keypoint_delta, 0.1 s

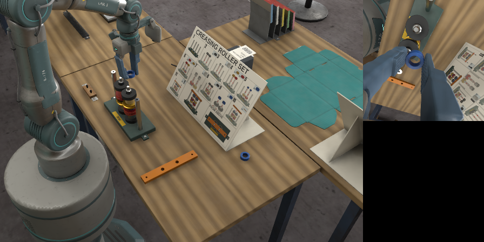R -176 882 1118, 0 100 -1, 73 1 68, 32. Base. Camera 1111, 0 71 70, 100 0 0

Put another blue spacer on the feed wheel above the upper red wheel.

R466487521500500513494500490 B500500500
